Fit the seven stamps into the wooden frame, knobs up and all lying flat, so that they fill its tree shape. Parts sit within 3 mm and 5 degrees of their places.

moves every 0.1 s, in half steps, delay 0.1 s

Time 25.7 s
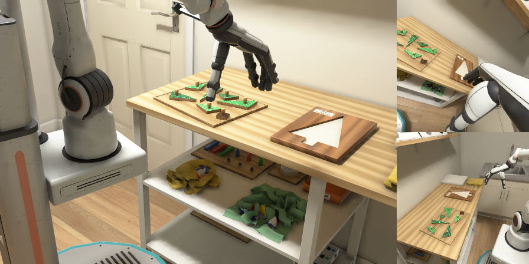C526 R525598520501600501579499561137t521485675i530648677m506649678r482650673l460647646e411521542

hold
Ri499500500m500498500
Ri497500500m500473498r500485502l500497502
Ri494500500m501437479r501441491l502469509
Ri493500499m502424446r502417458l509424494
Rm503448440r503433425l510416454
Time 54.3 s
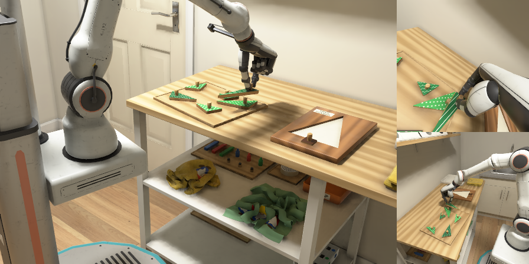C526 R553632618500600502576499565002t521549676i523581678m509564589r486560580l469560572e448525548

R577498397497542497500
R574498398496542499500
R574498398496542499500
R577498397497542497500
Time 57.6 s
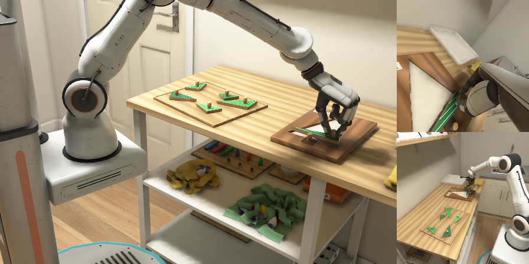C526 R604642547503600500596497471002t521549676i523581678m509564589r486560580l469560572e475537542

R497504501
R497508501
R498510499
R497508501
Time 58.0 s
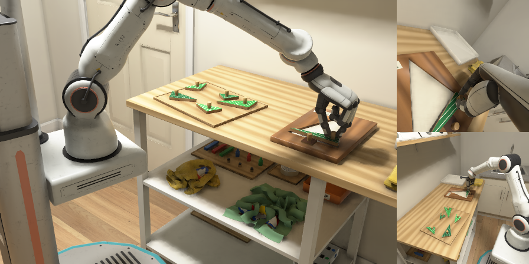C526 R604644547503600500596497471002t521549676i523581678m509564589r486560580l469560572e475538542

R496504499
R496502499
R500502496
R500500496
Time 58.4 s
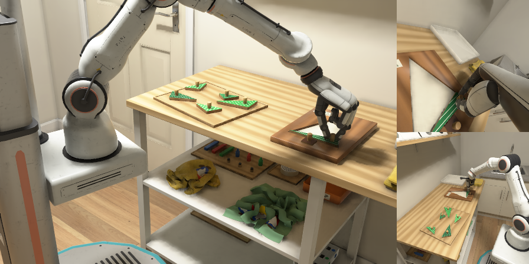C526 R604645547503600500596497471002t521549676i523581678m509564589r486560580l469560572e476538542

R498500495
hold
R498498499500498500500
hold
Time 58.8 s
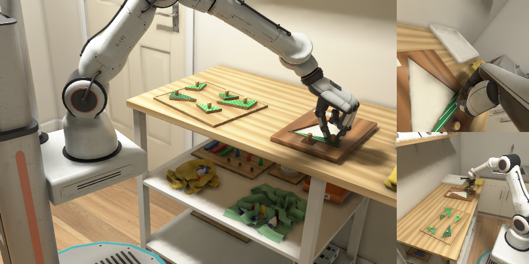C526 R604646547503600500596497472002t521549676i523581678m509564589r486560580l469560572e476538541

hold
Rt500506499i501494498
Rt500502499i500498499
Rt500499500i500501500
Rt500499500i500501500
Rt500498500i500502500
Rt500498500i499502500
Rt500496500i499504500
Rt500498500i499506500m500500503r500499502l500499502
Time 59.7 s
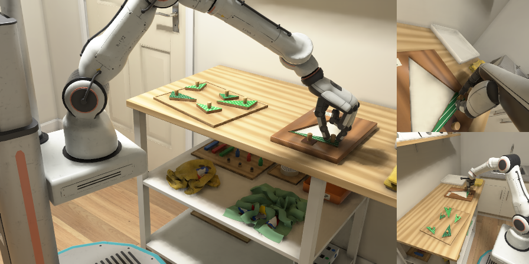C526 R605646547503600500596497472007t521546676i522583678m509564589r486560580l469560572e476538541

Rm500499507l501498505
Rm500496508r500498508l502496506
R498496499m500499509r500499506l500499505
R498488499r500499504l500500505
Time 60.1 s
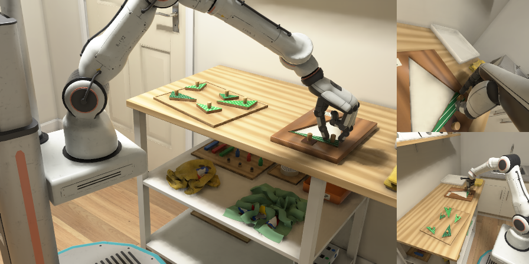C526 R605646547503600500596497472010t521544676i522589678m509560598r486558587l469556578e476538541

R497478501m499502505r500500503l500500504
R493466506500502500500m499500503r500500503
R487458512498506499500m500500503r500500503l501500502
R476458529498510499500m500500503r500500503l501500502
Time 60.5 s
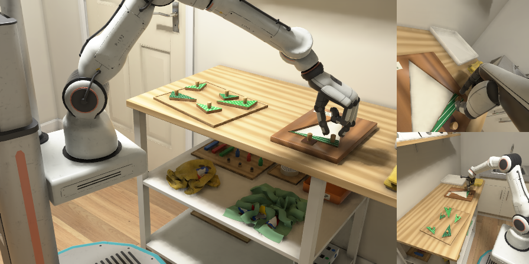C526 R603639548503600500595497470010t521544676i522589678m509562604r486558590l469556583e473536542

R462464547500514500500t500500501r500500503
R447478569499522502500r500499502l500499501
R435488584499526502500
R427496594499530502500
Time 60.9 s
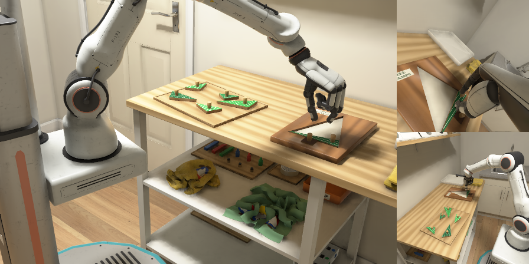C526 R593634561503600499590497456011t521544677i522589678m509562606r486557593l469556584e466532547

R423498599501532503500
R421500602500532504500
R423500599500532504500
R422502600500532504500
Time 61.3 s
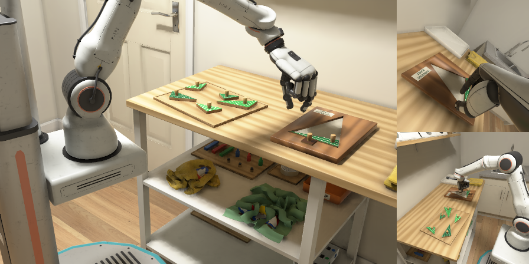C526 R579634580503600499579497438011t521544677i522589678m509562606r486557593l469555584e462532554

R422500600500532504500
R424500601500532504500
R425500599500532504500
R425502597500532504500
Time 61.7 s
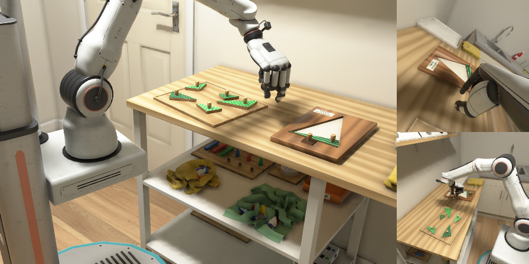C526 R561634605502600499559498419011t521544677i522589678m509562606r486557593l469555584e461535567

R428502592501530503500
R439508579503524503500
R450514562502518505500
R467518541500514504500
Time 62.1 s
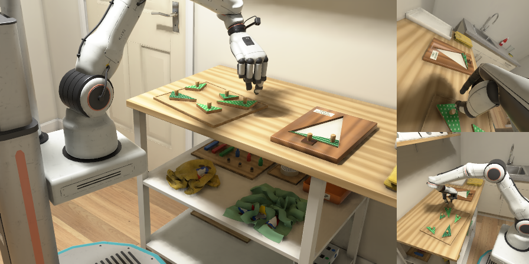C526 R548635622501600499542499409011t521544677i522589678m509562606r486557593l469555584e461541578

R480516522501508503500
R492510510
hold
hold
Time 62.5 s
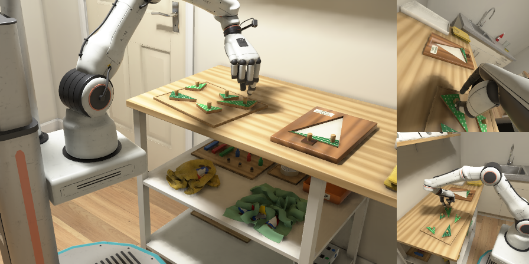C526 R545638625501600499539499408011t521544677i522589678m509562606r486557593l469555584e462543580

R499500497
hold
R498502495
R496506494
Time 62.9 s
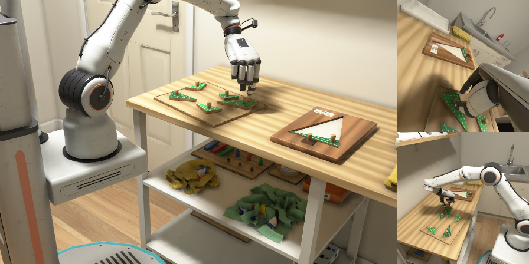C526 R545638625500600500539500408011t521544677i522589678m509562606r486557593l469555584e462543580

R496514494
R498520495
R497526497
R499528497
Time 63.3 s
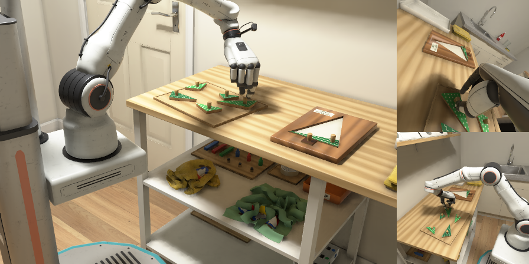C526 R545642625500600500539500408011t521544677i522589678m509562606r486557593l469555584e462543580

R499524497
R499516497
hold
hold
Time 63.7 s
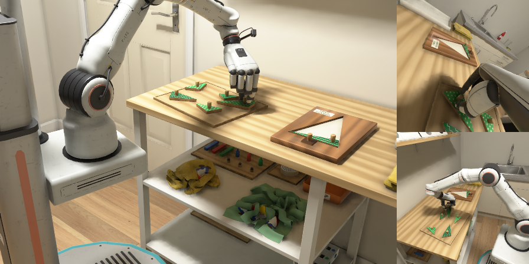C526 R544647625500600500539500408011t521544677i522589678m509562606r486557593l469555584e463544581

hold
hold
R501500498
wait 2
R500498496
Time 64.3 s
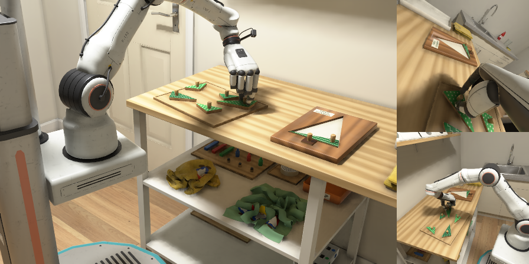C526 R545647625500600500539500408011t521544677i522589678m509562606r486557593l469555584e463544581

hold
R499498497
Rt500504500i500496500
Rt500506500i500494500
Rt500506500i500494500
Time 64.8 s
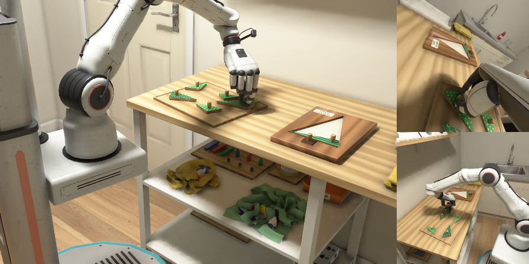C526 R544647624500600500539500408009t521545677i522588678m509562606r486557593l469555584e463544581

Rt500506500i501494500
Rt500501500
Rt501505498i501495498m500500499
Rt501508497i501492497m500500496r500501497l501501497
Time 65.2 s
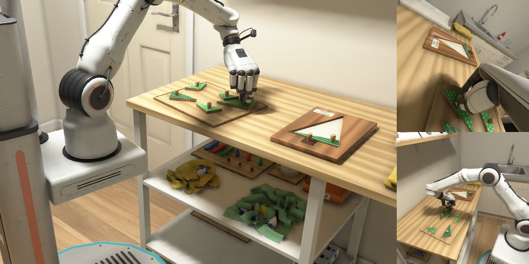C526 R544647624500600500539500408002t521549677i523582679m509562606r486557593l469555584e463544581

Rt501511496i501491496m500499495r500500496l501501496
Rm500500495r500500496
R499494497i502491497m500500495r500500496l501501496
R501488498m500500496r500500496
R501476498m500500496r499501496l501501497
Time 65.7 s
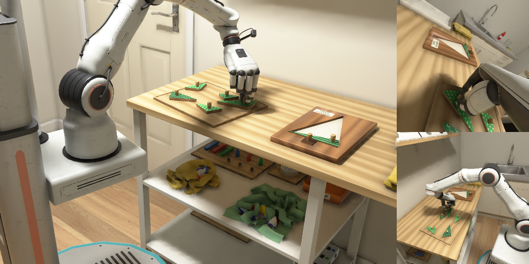C526 R544646624500600500539500408000t521550676i523582678m509562598r486557588l470557579e463544581

R499464497m500500496r499501496l500501497
R499452497m500500496r500501496l500501497
R500450500i501490497m500500496r500501496l500501497
R501458498m500500496l500501497
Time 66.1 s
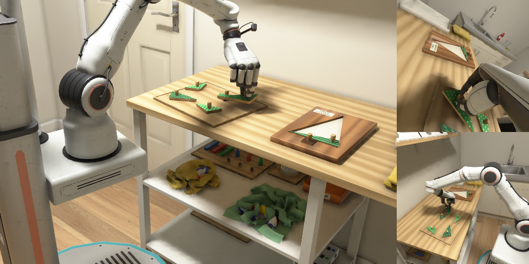C526 R544640624500600500539500408000t521551676i523582678m509562594r486558583l470558575e461542580

R499470497m500501497r499502498
R499484497
hold
Rm500501499r500502499
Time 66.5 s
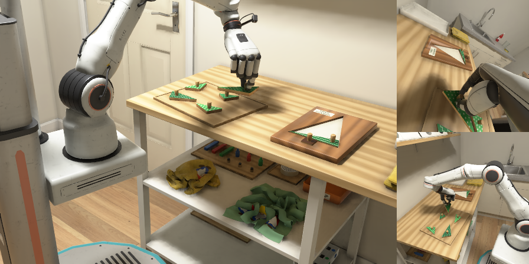C526 R544633624500600500539500408001t521551676i523582678m509563590r486560580l469559573e460541578

hold
hold
R503494493500494500500
R507490488500486500500
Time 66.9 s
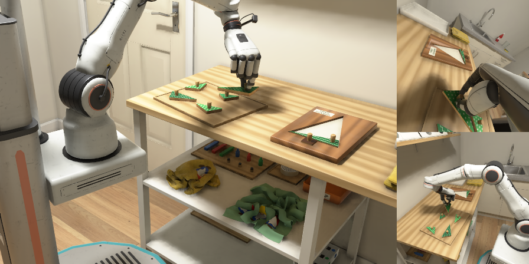C526 R545633624500600500540500408002t521551676i523582678m509564589r486561579l469559572e460541579

R516490476500472500500
R523494468500458500500
R532496457502444501500
R537496450500434500500
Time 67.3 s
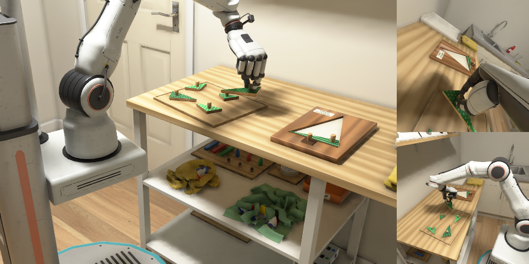C526 R550632618499600499566500425002t521550676i523582678m509564589r486561579l469559572e456534570

R539496444500428500500
R540496443501424498500
R540496443503426499500
R539496444503428499500
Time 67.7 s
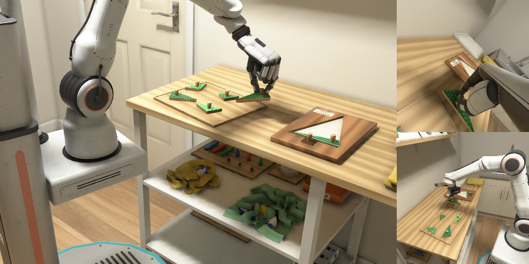C526 R558632607499600498594501465002t521550676i523582678m509564589r486561579l469559572e451528559

R534496451503436497500
R529496458501448496500
R525496463501456496500
R523496468503462497500
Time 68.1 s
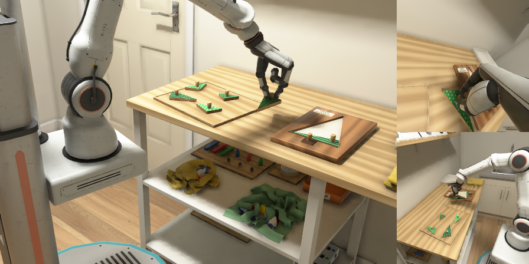C526 R566632597499600498599501513002t521550676i523582678m509564589r486561579l469559572e449525548

R520494471503466497500
R519496473501470498500
R519498473501470498500
R519498473500470500500
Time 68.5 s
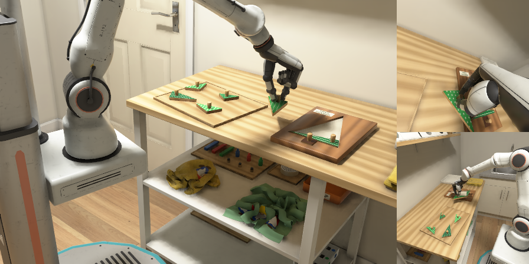C526 R570632592501600499593500537002t521550676i523582678m509564589r486561579l469559572e451526545

R517498472500470500500
R517500472502468501500
R520498471502464501500
R523498468502460501500
